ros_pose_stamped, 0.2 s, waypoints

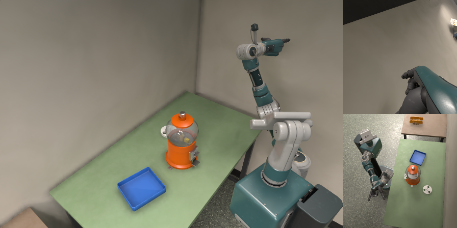R 484 -532 1464, 50 -86 -12, -85 -51 9, 72, tips 15 -12 123, 15 106 124, 6 44 74, -10 40 66, -21 39 60. Base. Camera -162 555 1910, 64 -46 -61, -59 -81 -1
pose: {position: {x: 0.4835, y: -0.5322, z: 1.4642}, orientation: {x: 0.666, y: -0.341, z: 0.559, w: 0.357}}
gripper: {position: 0.0719}
thumb: {thumb_x: 0.0151, thumb_y: -0.0123, thumb_z: 0.1230}
index: {index_x: 0.0153, index_y: 0.1056, index_z: 0.1238}
middle: {middle_x: 0.0060, middle_y: 0.0437, middle_z: 0.0743}
ring: {ring_x: -0.0097, ring_y: 0.0402, ring_z: 0.0662}
little: {little_x: -0.0214, little_y: 0.0392, little_z: 0.0598}
base: {forward: 0.0000, left: 0.0000, turn_left: 0.000}

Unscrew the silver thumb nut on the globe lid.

pose: {position: {x: 0.5277, y: -0.4997, z: 1.4715}, orientation: {x: 0.742, y: -0.255, z: 0.536, w: 0.312}}
gripper: {position: 0.0717}
thumb: {thumb_x: 0.0149, thumb_y: -0.0120, thumb_z: 0.1231}
index: {index_x: 0.0156, index_y: 0.1056, index_z: 0.1242}
middle: {middle_x: 0.0058, middle_y: 0.0434, middle_z: 0.0751}
ring: {ring_x: -0.0098, ring_y: 0.0404, ring_z: 0.0665}
little: {little_x: -0.0213, little_y: 0.0396, little_z: 0.0607}
base: {forward: 0.0001, left: 0.0000, turn_left: 0.000}
